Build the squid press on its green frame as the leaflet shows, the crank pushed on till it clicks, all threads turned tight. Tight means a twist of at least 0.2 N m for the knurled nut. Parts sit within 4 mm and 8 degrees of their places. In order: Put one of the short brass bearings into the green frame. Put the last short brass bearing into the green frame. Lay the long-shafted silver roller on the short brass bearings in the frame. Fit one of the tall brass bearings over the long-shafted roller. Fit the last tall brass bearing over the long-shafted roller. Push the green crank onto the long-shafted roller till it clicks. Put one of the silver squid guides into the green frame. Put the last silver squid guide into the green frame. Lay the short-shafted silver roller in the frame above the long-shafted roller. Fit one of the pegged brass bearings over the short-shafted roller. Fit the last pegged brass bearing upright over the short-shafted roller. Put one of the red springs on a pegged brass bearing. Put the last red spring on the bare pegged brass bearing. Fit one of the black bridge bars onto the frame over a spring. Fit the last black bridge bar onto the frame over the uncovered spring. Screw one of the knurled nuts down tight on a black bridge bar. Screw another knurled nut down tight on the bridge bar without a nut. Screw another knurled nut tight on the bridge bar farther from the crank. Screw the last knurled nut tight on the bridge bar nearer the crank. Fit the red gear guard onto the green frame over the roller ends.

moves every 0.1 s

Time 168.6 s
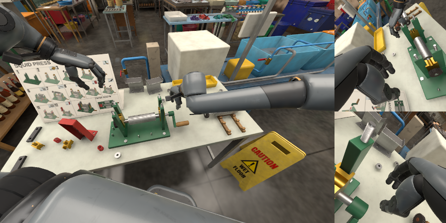C550 R513603349501600502472498596038t517520623i526574625m506574625r485573621e598530284 L429566340500600500410500457032t516478623i526429625m506429625r485429621e377546253 E514550

R501498500i500499500r500501500
R503491500
R504482501
R504470500 L501500500
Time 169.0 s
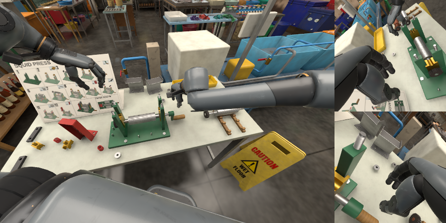C550 R515598349501600502472498596037t517519624i526573625m506573625r485574621e599528282 L429566340500600500410500457032t516478623i526429625m506429625r485429621e377546253 E514550

R502459500e501476490
R500453500e500473489
R499451500e499475489
R499454500e498479491 L499499499
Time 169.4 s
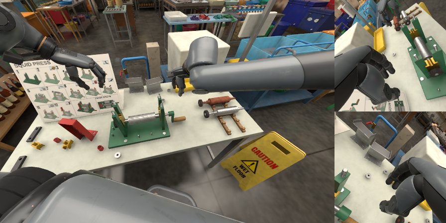C550 R515578349501600502472498596037t517519624i526573625m506573625r485574621e599518278 L429566340500600500410500457032t516478623i526429625m506429625r485429621e377546253 E514550

R500458500e498482492
R500468500e498487494
R500479501e498491496
R500490501
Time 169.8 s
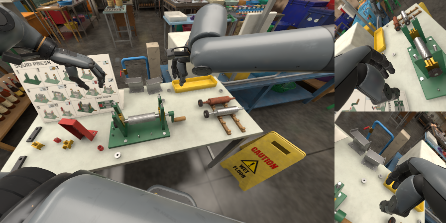C550 R515567349501600502472498596037t517519624i526573625m506573625r485574621e598512275 L429566339500600500410500457032t516478623i526429625m506429625r485429621e377546253 E514550

hold
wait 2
Ri500502500
Rt500493501i501510502m500506501r500495498
Rt500481501i502518502m500516501r501482488
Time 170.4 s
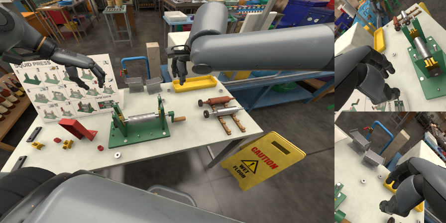C550 R515566349501600502472498596038t517519624i526575625m506574625r485573621e598511275 L429566339500600500410500457032t516478623i526429625m506429625r485429621e377546253 E514550

Rt500473499i502526499m500526500r502470469
Rt500475497i502522497m500526499r501474456
Rm500518498r501486464
hold
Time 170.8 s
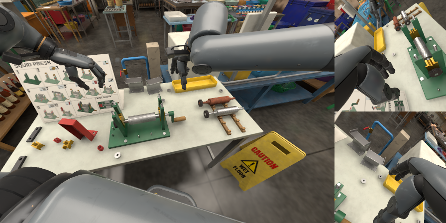C550 R515566349501600502472498596095t517491623i529603624m506602626r487541581e598512275 L429566339500600500410500457032t516478623i526429625m506429625r485429621e377546253 E514550

Rr500499493
Rr500501495
hold
B500500503
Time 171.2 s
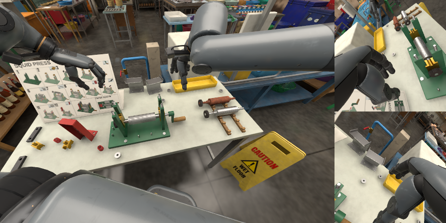C550 R515566349501600502472498596096t517487622i529606624m506607624r487540567e598512275 L429566339500600500410500457032t516478623i526429625m506429625r485429621e377546253 E514550

B502500513
B504500527
R499500500 B506500541
R498500500 L498501500 B507500551
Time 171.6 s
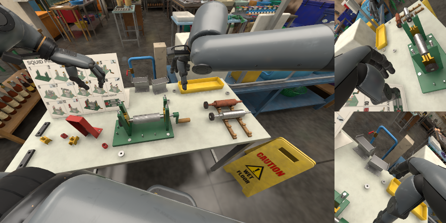C550 R514566349501600502472498596096t517487622i529606624m506607624r487541567e598512275 L429566339500600500410500457032t516478623i526429625m506429625r485429621e376546253 E514550

R498500500500499500500 B508500559
L499500499 B509501565
B510501571
B510501574
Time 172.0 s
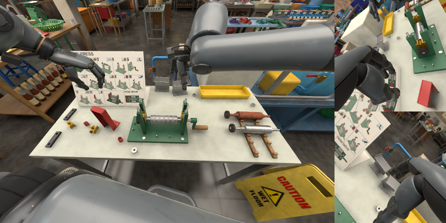C550 R514566349501600502472498596096t517487622i529606624m506607624r487541567e598512275 L429566339500600500410500457032t516478623i526429625m506429625r485429621e376546253 E514550

R499500500 B509501572
B509501572
R500499499 B509501568
B508501561
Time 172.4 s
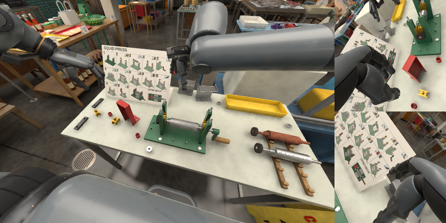C550 R514566349501600502472498596096t517487622i529606624m506607624r487541567e597512278 L429566339500600500410500457032t516478623i526429625m506429625r485429621e376546250 E514550

B506501551
B504501541
B503501530
R502499499 L501499500 B502501518
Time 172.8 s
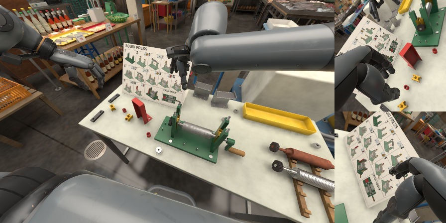C550 R514566349501600502472499596096t517487622i529606624m506607624r487541567e598512276 L429566339500600500410500457032t516478623i526429625m506429625r485429621e376546252 E514550

hold
R502500500500501500500 L502500501
hold
hold
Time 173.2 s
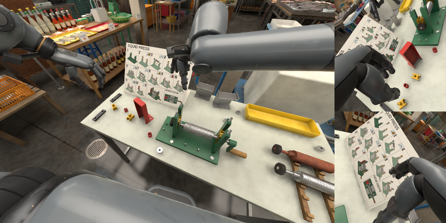C550 R515566349501600502472498596096t517487622i529606624m506607624r487541567e598512275 L429566340500600500410500457032t516478623i526429625m506429625r485429621e376546253 E514550

hold
hold
hold
hold
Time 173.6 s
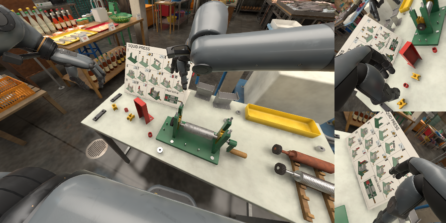C550 R515566349501600502472498596096t517487622i529606624m506607624r487541567e598512275 L429566340500600500410500457032t516478623i526429625m506429625r485429621e377546253 E514550

B500500500
hold
Rt500508502i500499501m500498501
R506501500501498500500t500513502i499493501m500492500
R513502501501495500500t500517501i499489501m500488500
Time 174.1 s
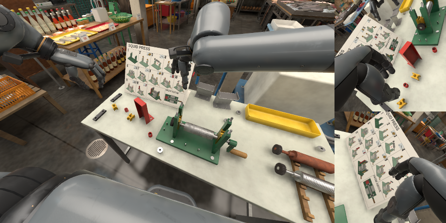C550 R516566349502600503470498596088t517497624i528600625m506602625r487541567e600512274 L429566340500600500410500457032t516478623i526429625m506429625r485429621e377546253 E514550

R521504502502492500500t500512500i499487500m500489500
R528505503503490500500t500510500i499488500m500488500
R533507504504488500500t500512500i499488500m500488500
R535507504504486501500t500515500i499488500m500488500
